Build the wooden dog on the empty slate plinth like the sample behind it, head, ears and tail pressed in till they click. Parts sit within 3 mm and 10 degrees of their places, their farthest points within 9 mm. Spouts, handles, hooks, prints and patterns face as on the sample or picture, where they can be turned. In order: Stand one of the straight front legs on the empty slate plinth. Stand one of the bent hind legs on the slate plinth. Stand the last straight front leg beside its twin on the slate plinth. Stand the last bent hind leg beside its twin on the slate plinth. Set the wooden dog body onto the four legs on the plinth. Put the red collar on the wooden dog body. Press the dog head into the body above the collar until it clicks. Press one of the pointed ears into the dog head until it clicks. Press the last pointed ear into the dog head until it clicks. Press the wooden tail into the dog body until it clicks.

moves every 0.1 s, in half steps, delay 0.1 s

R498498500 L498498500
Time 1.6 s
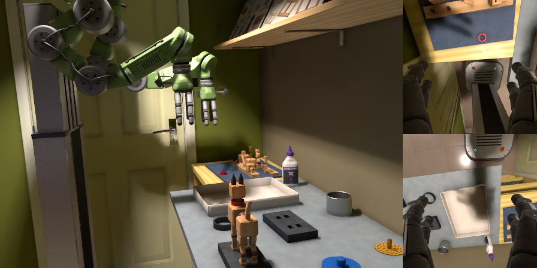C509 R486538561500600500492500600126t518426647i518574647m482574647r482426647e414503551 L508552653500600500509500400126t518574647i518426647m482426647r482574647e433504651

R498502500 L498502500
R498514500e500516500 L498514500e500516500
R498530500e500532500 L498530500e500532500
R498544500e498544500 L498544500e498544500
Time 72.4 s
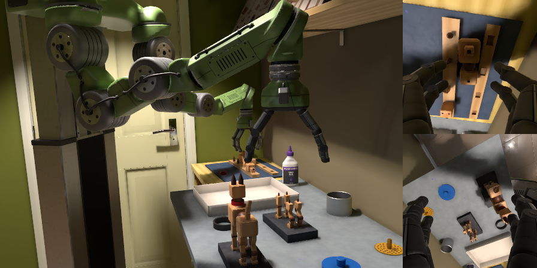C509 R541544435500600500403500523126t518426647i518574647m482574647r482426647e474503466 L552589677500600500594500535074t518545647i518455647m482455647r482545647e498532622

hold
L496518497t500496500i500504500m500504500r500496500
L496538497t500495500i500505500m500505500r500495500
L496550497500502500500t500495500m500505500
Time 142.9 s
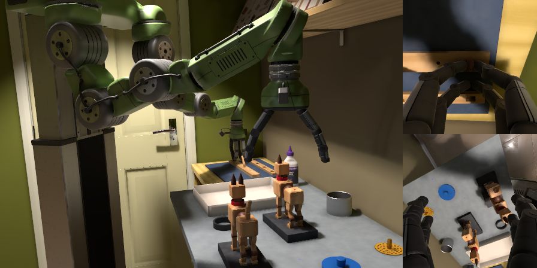C509 R541544435500600500403500523126t518426647i518574647m482574647r482426647e474504466 L542602689500600500478500598010t519513647i518487647m482494647r482511647e495532627

Lr500494500
Lt500493497i500511496m500510495r500490495
Lt500486494i500521491m500521489r500481489
Lt500480490i500527485m500528482r500474483
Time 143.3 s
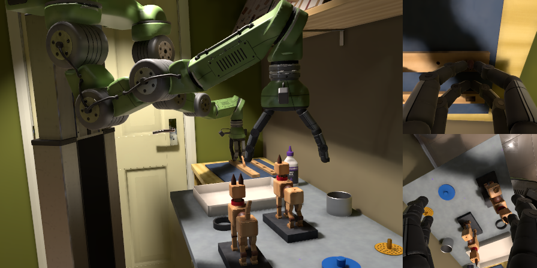C509 R541544435500600500403500523126t518426647i518574647m482574647r482426647e474504466 L542602689500600500478500598007t519512646i518489646m482495647r482507647e495532627

hold
Li500526486m500527483
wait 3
L498482500
L499464496
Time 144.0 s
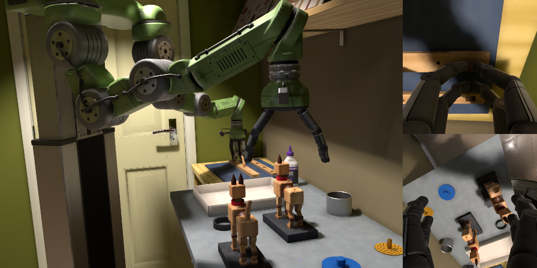C509 R541544435500600500403500523126t518426647i518574647m482574647r482426647e474504466 L542602689500600500478500598004t519511646i518490646m482497646r482507646e495532627

L509444483
L519438465
L531438441
L537446419
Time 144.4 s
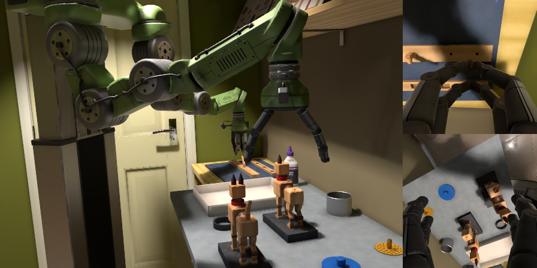C509 R541544435500600500403500523126t518426647i518574647m482574647r482426647e474504466 L545591684500600501478499598004t519511646i518490646m482497646r482507646e495530625

L538456405
L535464399
L531470396
L528472393
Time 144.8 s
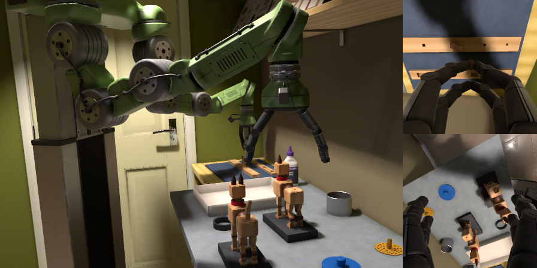C509 R541544435500600500403500523126t518426647i518574647m482574647r482426647e474504466 L553583665500600501478499598004t519511646i518490646m482497646r482507646e495530615

L522476390
L518478389
L516478389
L516478389
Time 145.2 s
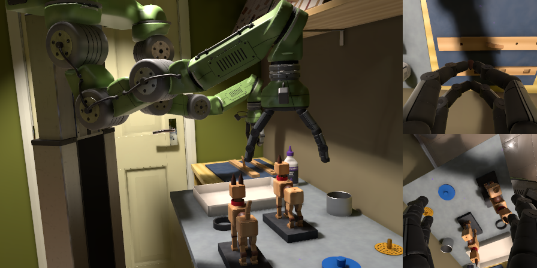C509 R541544435500600500403500523126t518426647i518574647m482574647r482426647e474504466 L557578643500600501478499598004t519511646i518490646m482497646r482507646e493532604

L512478388
L510480390
L508480390
L508478390
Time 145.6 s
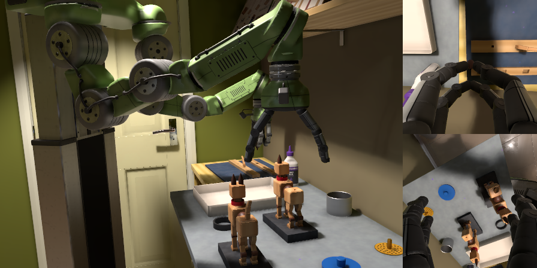C509 R541544435500600500403500523126t518426647i518574647m482574647r482426647e474504466 L560574620500600501478499598004t519511646i518490646m482497646r482507646e491532594

L506478389
L504478389
L504480389
L504478389
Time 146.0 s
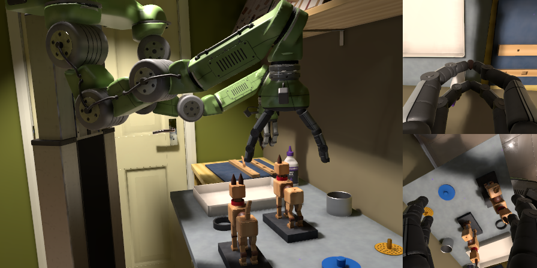C509 R541544435500600500403500523126t518426647i518574647m482574647r482426647e474504466 L562570597500600501478499598004t519511646i518490646m482497646r482507646e489531587

L502478391
L500478390
L500478390
L500478390
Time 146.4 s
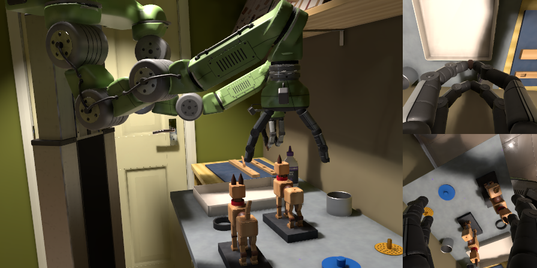C509 R541544435500600500403500523126t518426647i518574647m482574647r482426647e474504466 L563565574500600501478499598004t519511646i518490646m482497646r482507646e490529580

L498478390498498500500
L498478390
L498478392
L498478392
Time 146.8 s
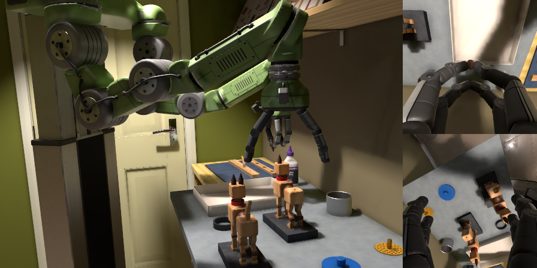C509 R541544434500600500403500523126t518426647i518574647m482574647r482426647e474504466 L563561552500600501477499597004t519511646i518490646m482497646r482507646e493527573

L496480391
L496480391
L496480389
L496484391
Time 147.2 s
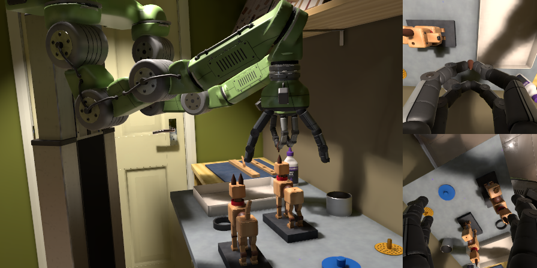C509 R541544434500600500403500523126t518426647i518574647m482574647r482426647e474504466 L563557529500600501477499597004t519511646i518490646m482497646r482507646e498523563

L494490399
L494496411
L495506438
L496514465
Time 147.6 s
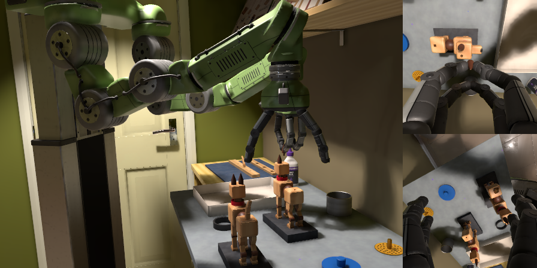C509 R541544434500600500403500523126t518426647i518574647m482574647r482426647e474504466 L562556509500600501477499597004t519511646i518490646m482497646r482507646e503521552

L498514487
hold
hold
hold
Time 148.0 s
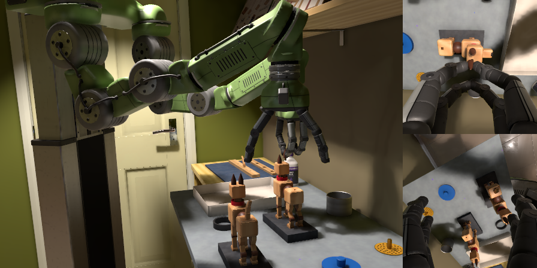C509 R541544434500600500403500523126t518426647i518574647m482574647r482426647e474504466 L562558505500600501477500597004t519511646i518490646m482497646r482507646e504523549

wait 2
L497500504
L499500506
L499498506
hold
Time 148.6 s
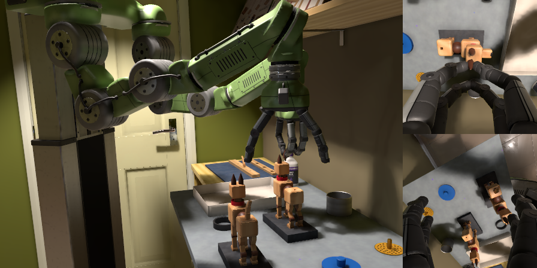C509 R541544434500600500403500523126t518426647i518574647m482574647r482426647e474504466 L562559506500600500477500597004t519511646i518490646m482497646r482507646e504523549

hold
hold
L498500502502500500500
L497504504
L497508504502502500500
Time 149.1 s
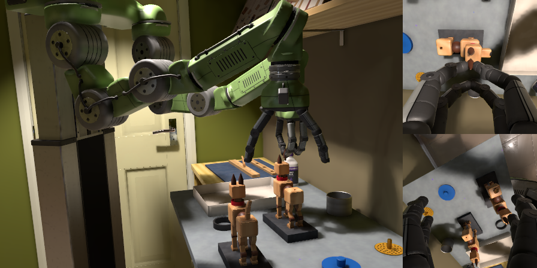C509 R541544434500600500403500523126t518426647i518574647m482574647r482426647e474504466 L562559506500600501477499597004t519511646i518490646m482497646r482507646e504523549

L497510504
L498510502e500502498
L498510502e500500500
Re502502498 L498510502e500498502
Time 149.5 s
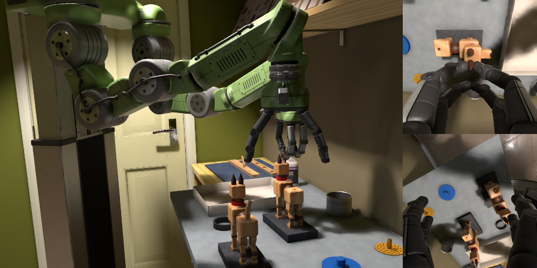C509 R541544434500600500403500523126t518426647i518574647m482574647r482426647e474504466 L562561506500600502478498598004t519511646i518490646m482497646r482507646e504524549

L500510502e500504498
L500508502e502504498
Le502506498
hold
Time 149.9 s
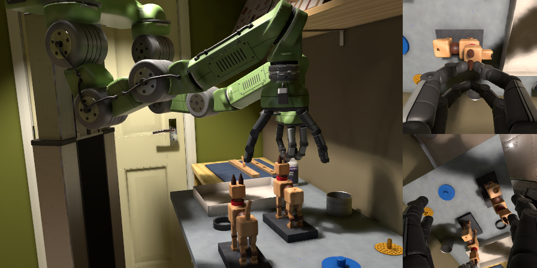C509 R541544434500600500403500523126t518426647i518574647m482574647r482426647e474505466 L562562506500600502478499598004t519511646i518490646m482497646r482507646e503524549

hold
L497510504t500474485i500536476m500536473r500465475
L495512503t500471482i500540471m500540468r500461470
L495514503m500540467
L498516502
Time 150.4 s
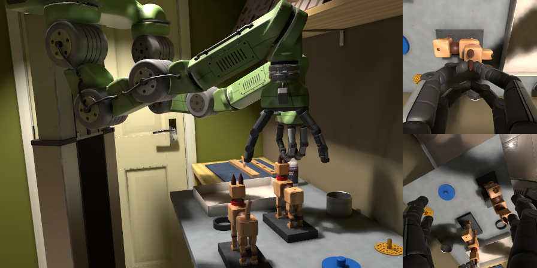C509 R541544434500600500403500523126t518426647i518574647m482574647r482426647e474505466 L562562506500600501478499598004t519510645i518490646m482497646r482506646e503524549

L498518502r500460469
L497520504
L497522504
L497524504
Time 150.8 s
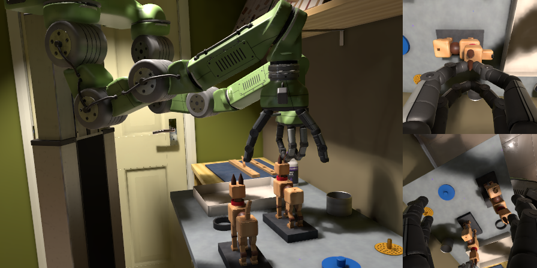C509 R541544435500600500403500523126t518426647i518574647m482574647r482426647e475505466 L562562506500600501478499598004t519510645i518490645m482497646r482506646e504524549

L495526503
L495526503
L495528503
L497530504
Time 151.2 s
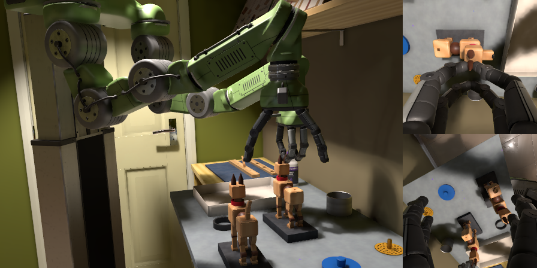C509 R541544435500600500403500523126t518426647i518574647m482574647r482426647e475505466 L562563506500600501478499598004t519510645i518490645m482497646r482506646e504525549

hold
L495526505
L495516505
L495504503
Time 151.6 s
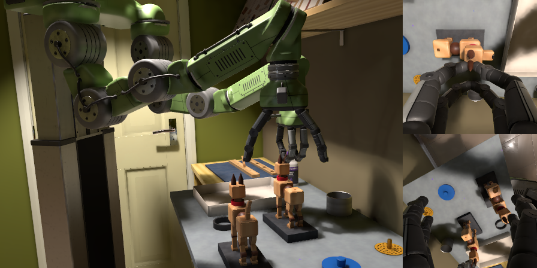C509 R541544435500600500403500523126t518426647i518574647m482574647r482426647e475505466 L562563506500600501478499598004t519510645i518490645m482497646r482506646e504525549

L497502504
hold
hold
hold
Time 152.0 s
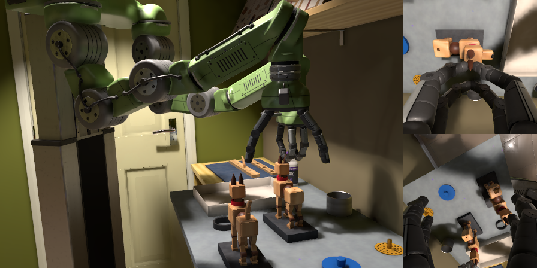C509 R541545434500600500403500523126t518426647i518574647m482574647r482426647e474505466 L562562506499600501478498598003t519510645i518491645m482497646r482506646e504524549

hold
hold
L498504502t500476487i500534479m500534476r500467477
L498500502t500490496i500514494m500514493r500486493
Lt500501500i500500501m500500501r500500501
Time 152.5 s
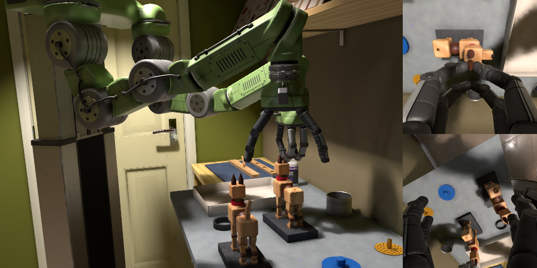C509 R541544434500600500403500523126t518426647i518574647m482574647r482426647e474505466 L562562506500600501478499598004t519510645i518491645m482497646r482507646e503524549

L498498502i500499500m500499500r500501500
L504488503500498500500t500501499i500499499m500499499r500501499
L513478505500494500500t500501499i500498499m500499499r500501499
L529474520500492500500t500505500i500495500m500495500r500505500
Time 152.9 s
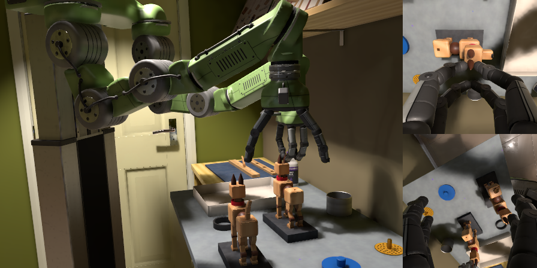C509 R541544434500600500403500523126t518426647i518574647m482574647r482426647e474505466 L562562506500600502478498597008t519513645i518488646m482495647r482509647e504523549

L537480541500488500500t500512501i500489501m500483500r500513500
L532488571500484500500t500516501i500485501m500479500r500517500
L519496595498478498500t500511501m500483500r500514500
L506502611500474498500t500504501m500490500
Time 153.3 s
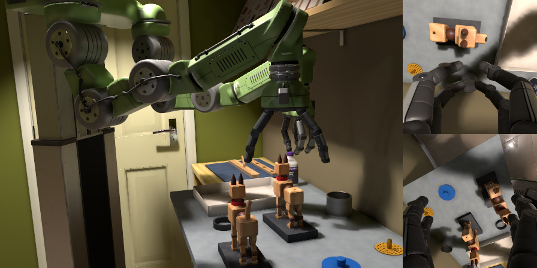C509 R541545434500600500403500523126t518426647i518574647m482574647r482426647e474504466 L569558513499600502470498595029t519524646i518479646m482482646r482520646e507520552

L497504613500472500500
L493506613500470500500
L490508612500468500500
L486510611502466500500
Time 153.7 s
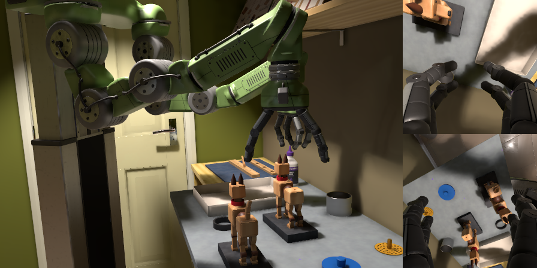C509 R541544435500600500403500523126t518426647i518574647m482574647r482426647e474504466 L570558536500600500452500588040t519528647i518472646m482472646r482528646e503523564

L484510611502464500500
L482512611502464500500
L480512610502462500500
L480510610500462500500
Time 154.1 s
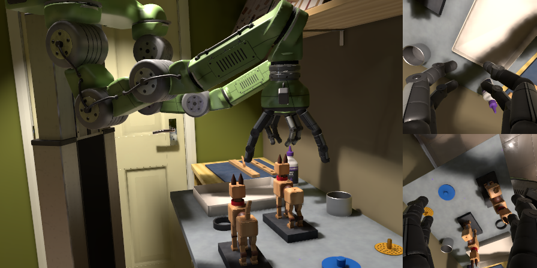C509 R541544434500600500403500523126t518426647i518574647m482574647r482426647e474504466 L567561559500600500432500573040t519528647i518472646m482472646r482528646e496526574

L478510610500462500500
L478512610502460500500
L478510610502460500500
L476510607502462500500
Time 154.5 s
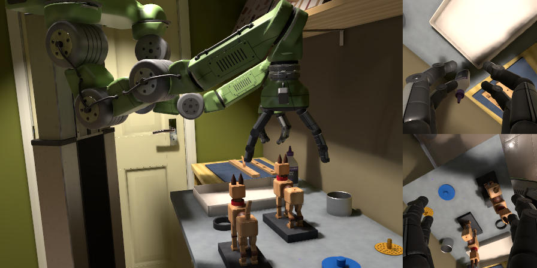C509 R541544435500600500403500523126t518426647i518574647m482574647r482426647e474505466 L563563581500600500414500551040t519528647i518472646m482472646r482528646e490529582

L474510607500462500500
L474510609500462500500
L474510609502462500500
L474510609502464500500
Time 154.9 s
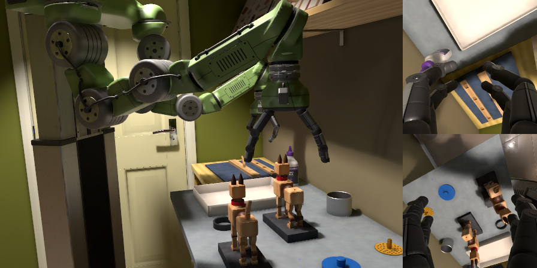C509 R541544435500600500403500523126t518426647i518574647m482574647r482426647e474505466 L558565604500600499403500526040t519528647i518472646m482472646r482528646e488531588

L474510607502466500500
L472512607502466500500
L472514607502468500500
L472520607500470500500
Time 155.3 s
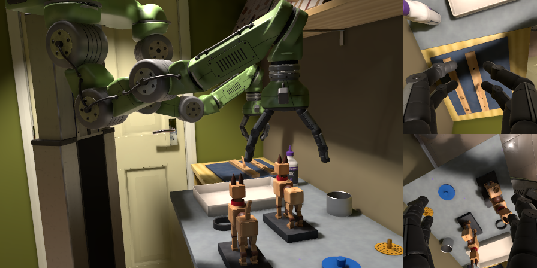C509 R541544435500600500403500523126t518426647i518574647m482574647r482426647e474505466 L553568626500600500400500501040t519528647i518472646m482472646r482528646e488533595

L473526605500474500500
L474536599502476500500
L475544593502480500500
L478556575502484498500
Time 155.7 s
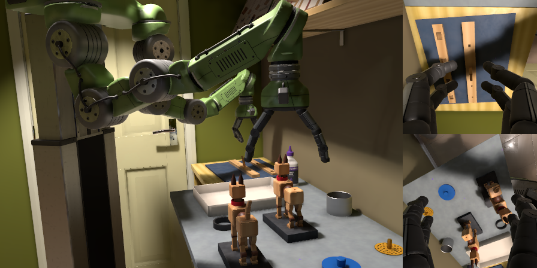C509 R541544435500600500403500523126t518426647i518574647m482574647r482426647e474505466 L548574648500600499402499481040t519528647i518472646m482472646r482528646e490537605

L484564556502490498500
L490560531502494500500
L496544511
L498522500502498498500
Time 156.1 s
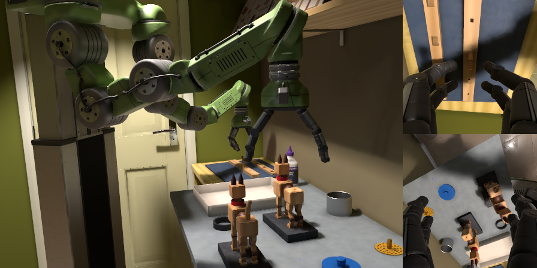C509 R541544435500600500403500523126t518426647i518574647m482574647r482426647e474505466 L544586661499600499404499473040t519528647i518472646m482472646r482528646e490544610

hold
hold
hold
hold
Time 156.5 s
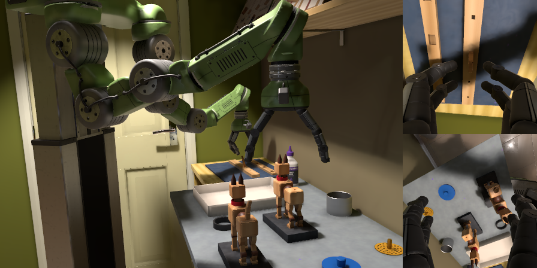C509 R541544435500600500403500523126t518426647i518574647m482574647r482426647e474505466 L544589661500600500404500472040t519528647i518472646m482472646r482528646e490546610

hold
L499498496
hold
hold
hold
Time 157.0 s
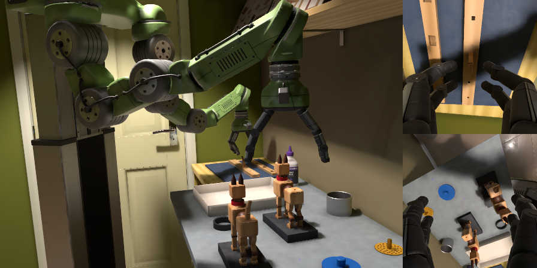C509 R541544435500600500403500523126t518426647i518574647m482574647r482426647e475505466 L544589660500600500404500472040t519528647i518472646m482472646r482528646e490546609

L496518499500502500500t500497500i500502500m500502500r500498500
L496536499500504500500t500495500i500504500m500505500r500496500
L496546499500504500500t500495500i500504500r500495500
L498544500t500495500i500504500m500505500r500496500e497524495
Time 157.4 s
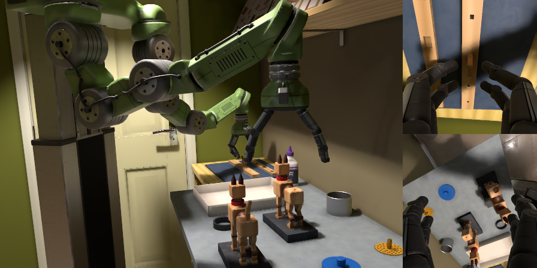C509 R541544435500600500403500523126t518426647i518574647m482574647r482426647e475505466 L544594660500600500404499474034t519524647i518474646m482475646r482525646e489547609

L498536498500502498500t500495500i500504500m500505500r500496500
L498522498t500495500i500504500r500496500
L498508500t500495500i500504500m500505500r500496500
Lt500495500i500504500m500505500r500496500
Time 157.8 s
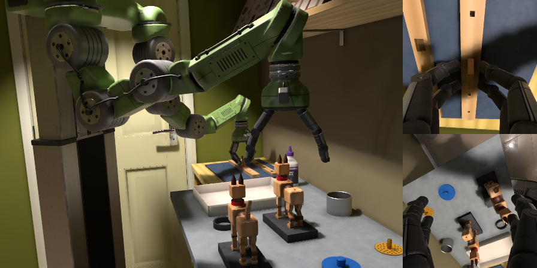C509 R541544435500600500403500523126t518426647i518574647m482574647r482426647e475505466 L544601660500600500403500475023t519518647i518479646m482480646r482521646e489551608

Lt500495500i500504500r500496500
Lt500495500i500504500m500505500r500496500
Lt500495500i500504500m500505500r500496500
Lt500495500i500504500m500505500r500496500
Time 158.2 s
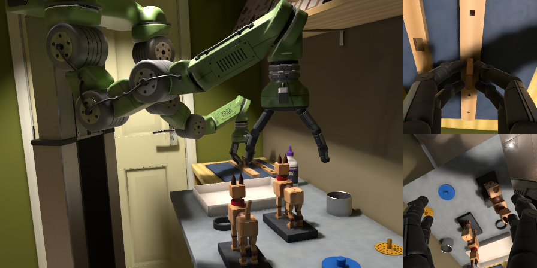C509 R541544435500600500403500523126t518426647i518574647m482574647r482426647e475505466 L544601660500600500403500475012t519512647i518484646m482485646r482516646e488551608

Lt499500500i500504500m500505500r500496500
Li500504500m500505500r500496500
Li500505500m500505500r500496500
Li500499500m500505500r500496500
